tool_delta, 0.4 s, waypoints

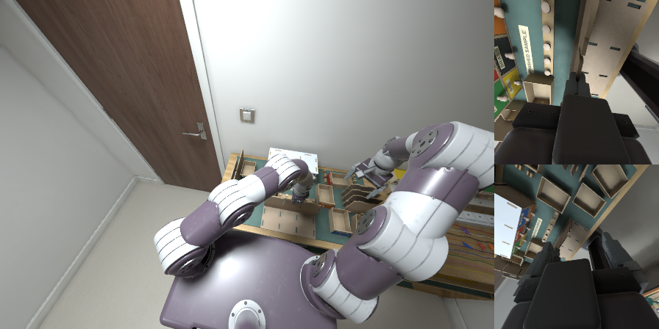R 459 600 331, -1 100 -1, 53 0 -85, 94. L 247 818 359, 0 100 0, -20 0 -98, 5. Base. Camera 965, 0 81 59, 100 0 0

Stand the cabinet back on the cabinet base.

R500500500 L500500500500501499513 B500500500
